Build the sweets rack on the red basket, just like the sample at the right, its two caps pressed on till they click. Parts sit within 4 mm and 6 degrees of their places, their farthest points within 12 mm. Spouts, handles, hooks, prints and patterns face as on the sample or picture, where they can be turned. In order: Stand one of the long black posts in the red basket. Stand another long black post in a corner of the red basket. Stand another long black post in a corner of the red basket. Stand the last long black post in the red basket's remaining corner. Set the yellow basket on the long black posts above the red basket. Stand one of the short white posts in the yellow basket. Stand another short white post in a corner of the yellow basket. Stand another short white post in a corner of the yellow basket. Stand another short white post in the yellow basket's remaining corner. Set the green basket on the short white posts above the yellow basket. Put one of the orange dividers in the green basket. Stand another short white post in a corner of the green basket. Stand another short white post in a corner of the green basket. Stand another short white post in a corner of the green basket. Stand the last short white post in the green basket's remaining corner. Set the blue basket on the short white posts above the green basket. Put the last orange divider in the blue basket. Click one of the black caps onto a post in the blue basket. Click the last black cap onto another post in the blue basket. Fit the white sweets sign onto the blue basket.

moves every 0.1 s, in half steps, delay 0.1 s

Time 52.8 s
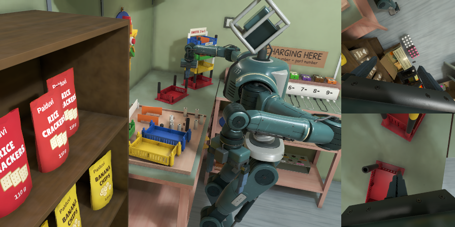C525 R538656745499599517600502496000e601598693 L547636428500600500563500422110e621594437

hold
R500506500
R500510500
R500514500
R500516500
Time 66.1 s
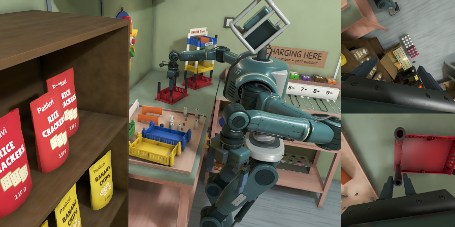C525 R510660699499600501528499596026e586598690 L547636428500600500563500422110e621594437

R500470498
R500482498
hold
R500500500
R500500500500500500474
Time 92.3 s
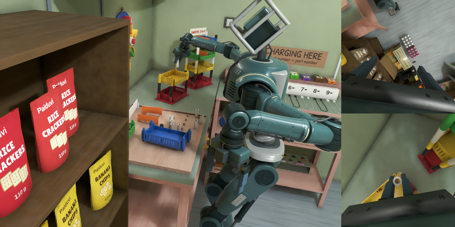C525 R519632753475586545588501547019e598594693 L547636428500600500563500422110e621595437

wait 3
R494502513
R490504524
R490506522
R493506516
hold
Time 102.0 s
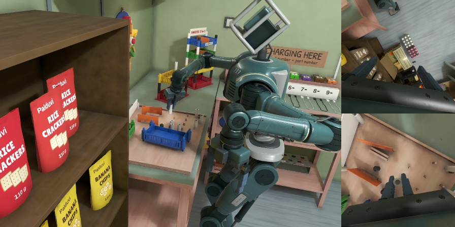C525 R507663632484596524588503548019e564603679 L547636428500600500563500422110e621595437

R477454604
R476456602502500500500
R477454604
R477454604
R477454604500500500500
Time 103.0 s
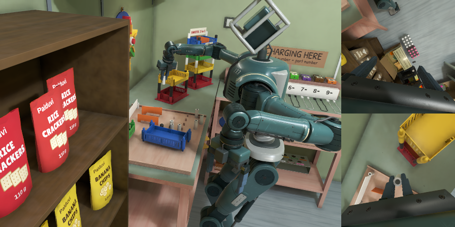C525 R495639687485596524588501548018e577593687 L547636428500600500563500422110e621595437

R478456600502498500500
R480466589
R483480570
R486496547
R493510526
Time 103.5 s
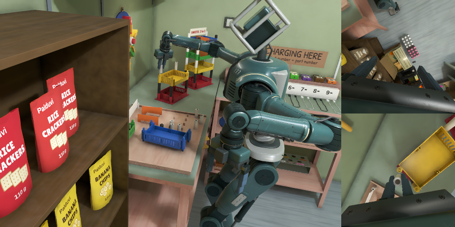C525 R491631709485596524588501548018e572591684 L547636428500600500563500422110e621595437

hold
hold
R500500500
R500500500
hold
hold
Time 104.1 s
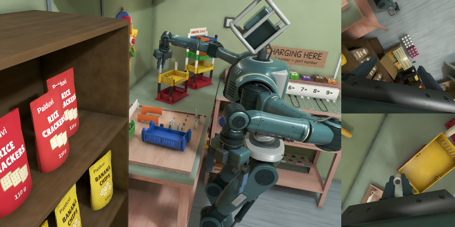C525 R490632712485596525588501548018e571591683 L547636428500600500563500422110e621595437

hold
R500502498
R500504498502498502500
R500508498
R502510500
R500512500
R500512500
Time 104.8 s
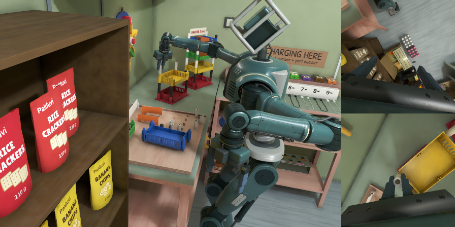C525 R490634712484595526587501549018e572592684 L547636428500600500563500422110e621595437

R500512500
R500512500
R500514500
R500514500498500500500
R500514500
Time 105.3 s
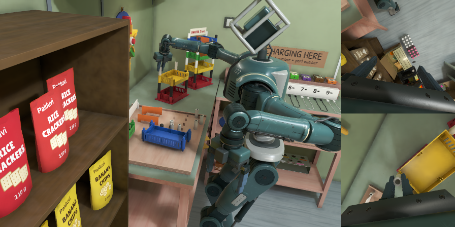C525 R490637712484595526587501549018e572593684 L547636428500600500563500422110e621595437

R500514500
R500516500
R502516500
R502520500
R502524500
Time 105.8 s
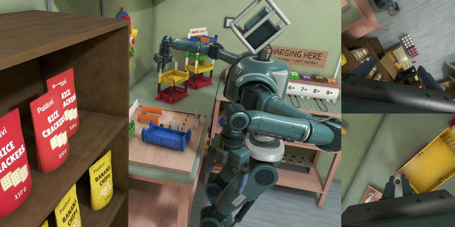C525 R490639712483595526587502549018e572594684 L548636427500600500563500422110e621595437

R502526500
hold
hold
R500518500
R500510500
R498506500e495492497
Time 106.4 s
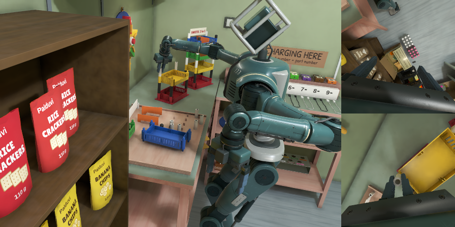C525 R490639712484595526587502549018e572594684 L547636428500600500563500422110e621595437

R498504500498500498516 Le500496500
hold
hold
hold
R500494500
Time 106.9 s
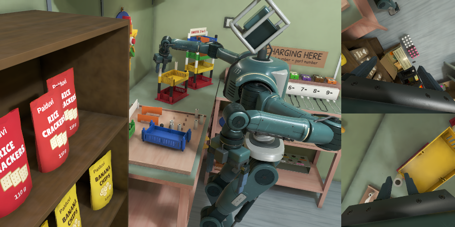C525 R490639712484596525587501549034e572592684 L547636428500600500563500422110e621594437

R500478500
R501460496
R505452473
R511456447498500498500
R516484424
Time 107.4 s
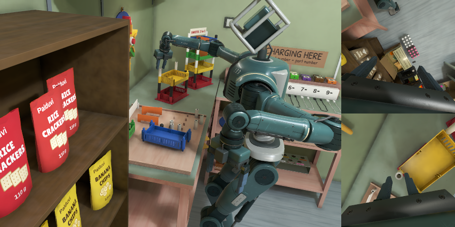C525 R491630706484596525587501549034e573589685 L547636428500600500563500422110e621594437

R517514407498500498500
R518532401497500496500
R518534399495502497500
R521536396495502497500
R521536396493502497500
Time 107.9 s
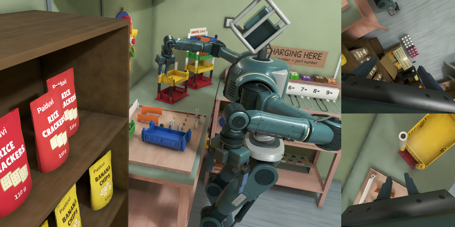C525 R496636681486596523588501548034e576591686 L547636428500600500563500422110e621594437

R521538396493500497500
R520536399495500497500
R518536399495500497500
R518536399495500497500
R520536399493500497500
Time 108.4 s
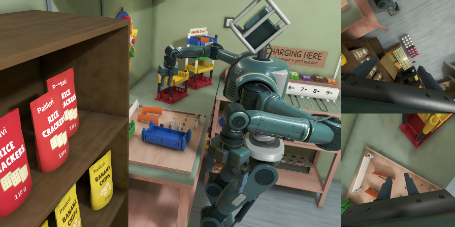C525 R501646654489598518588501548034e571595683 L547636428500600499563500422110e621594437

R520534401493500497500
R520534399495500497500
R520536399495500497500
R520538399495500497500e452516462
R520536401e452514458
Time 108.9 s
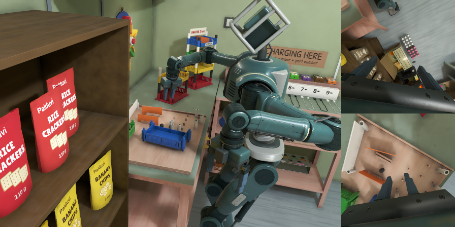C525 R506655627491599514588501548034e560600676 L547636428500600499563500422110e621594437

R518534401496502499500
R519536403496502499500
R516534420496502499500
R511530439498500498500
R507526460
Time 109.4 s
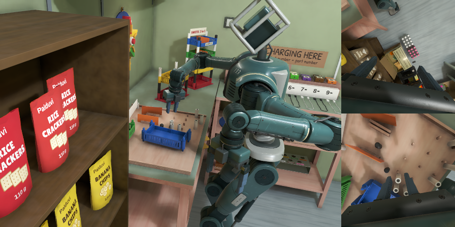C525 R510664605493599512589501546034e549605665 L547636428500600499563500422110e621594437

R503522475
R502514487
hold
hold
hold
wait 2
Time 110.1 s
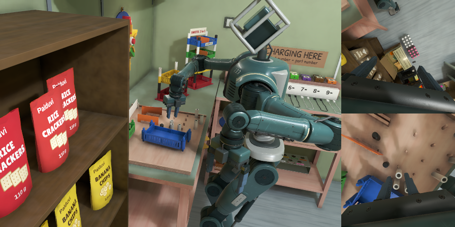C525 R511667601493599512588501547034e548607662 L547636428500600500563500422110e621594437

hold
R500520502
R500538502
R500546502
R500542500
R500536500
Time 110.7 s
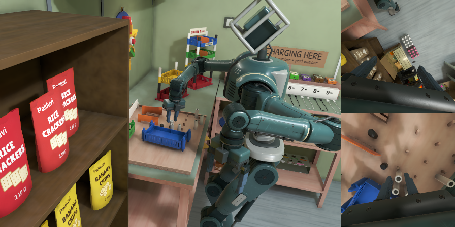C525 R511675602493599512589500546034e548610662 L547636428500600500563500422110e621594437

R500526500
R500514500
hold
hold
R500500500500500500473
hold
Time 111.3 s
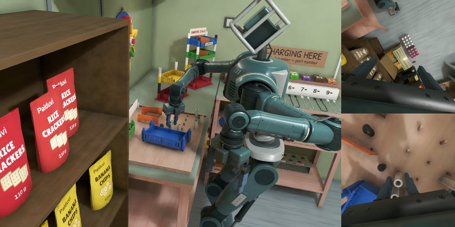C525 R511679602493599512589501547034e548613661 L547636428500600500563500422110e621594437

hold
hold
hold
hold
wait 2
R500478500
